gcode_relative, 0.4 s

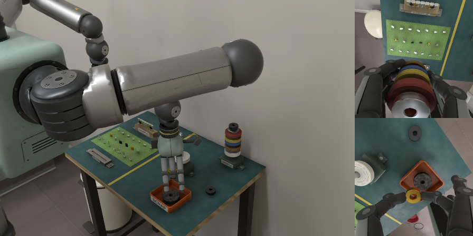R 406 -156 841, 0 -1 -100, -67 -74 1, 24, tips 0 -23 128, 23 81 144, 0 19 130, -23 78 145. L 435 207 939, -1 0 -100, 0 -100 0, 51, tips 0 33 145, 23 -26 146, 0 -36 147, -23 -27 146. Base. Camera -189 -775 1530, 62 61 -50, 68 -73 -5

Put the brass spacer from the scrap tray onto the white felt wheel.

T1 G91 G1 X63.3 Y34.5 Z56.1 A-0.1 B0.1 C15.8 S9.7
T1 M100 (index) 0.0 -1.0 0.9
T2 G91 G1 X0.1 Y0.3 Z-0.1 A0.0 B0.0 C0.0 S36.6
